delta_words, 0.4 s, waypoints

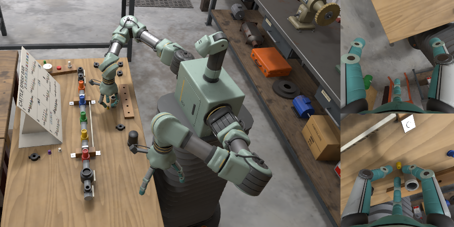R -164 1229 1271, 0 100 0, 68 0 73, 25, tips 0 -21 146, 18 11 146, -17 10 146. L 80 939 649, 0 100 0, -39 0 92, 142, tips 0 82 147, 71 -41 147, -71 -41 147. Base. Camera 2154, 9 70 71, 99 -13 0

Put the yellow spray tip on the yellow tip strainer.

R left 3 down 14 away 4 close 5t500503499i497498499m502498500 L right 0 tipaway 0 B500500500
